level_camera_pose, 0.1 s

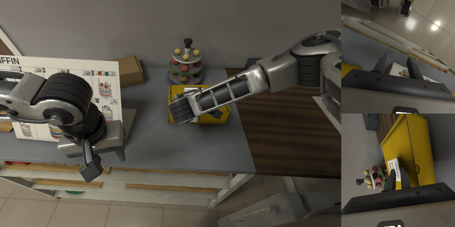R 107 419 415, 37 57 73, 0 79 -61, 13. L -153 367 159, 0 100 0, -98 0 -17, 50. Base. Head -10 50. Camera 515, 0 77 64, 100 0 0
R527605354537557573500579439013 L462592290500600500402500483050 B500500500 E500500

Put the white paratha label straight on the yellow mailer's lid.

R527604354537557573500579439024
